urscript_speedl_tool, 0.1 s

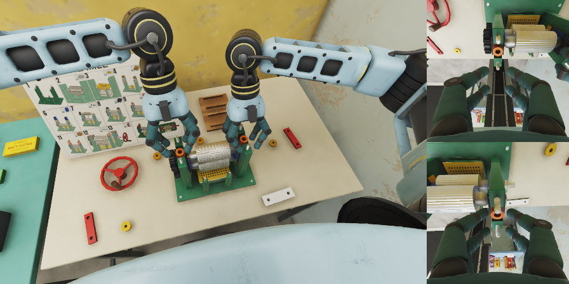R 84 447 256, 12 92 -36, 97 -3 23, 29, tips 19 -23 131, 19 22 131, -19 22 131, -19 -22 131. L -82 387 215, 9 93 -36, 97 -1 23, 27, tips 18 22 131, 19 -22 131, -19 -22 131, -19 21 131. Base. Camera 650, 0 87 50, 100 0 0

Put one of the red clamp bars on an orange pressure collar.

speedl(in_tool([-0.043, 0.001, -0.109, 0.00, 0.00, 0.00]), a=5) # right
rq_move(191) # right
set_thumb([0.000, 0.000, 0.000]) # right
set_index([0.000, 0.000, 0.000]) # right
set_middle([0.000, 0.000, 0.000]) # right
set_ring([0.000, 0.000, 0.000]) # right
speedl(in_tool([0.000, 0.000, 0.000, 0.00, 0.00, 0.00]), a=5) # left
rq_move(192) # left
set_thumb([0.000, 0.000, 0.000]) # left
set_index([0.000, 0.000, 0.000]) # left
set_middle([0.000, 0.000, 0.000]) # left
set_ring([0.000, 0.000, 0.000]) # left
set_base([0.000, 0.000, 0.00])
